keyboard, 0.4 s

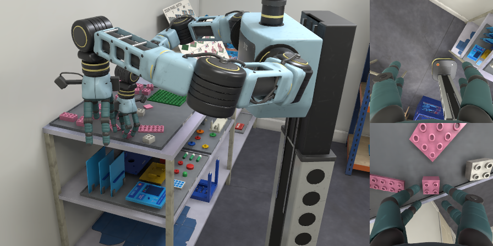R -209 691 1286, -9 99 -8, 69 0 -72, 41, tips 19 -29 131, 19 29 131, -19 29 131, -19 -29 131. L -189 436 833, 0 100 0, -8 0 100, 112, tips 19 66 131, 19 -66 131, -19 -66 131, -19 66 131. Base. Camera 728, 1 45 89, 100 -2 0

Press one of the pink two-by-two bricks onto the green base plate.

R> f2 x6 thumb 0 5 0 index 0 -7 0 middle 0 -7 0 ring 0 7 0
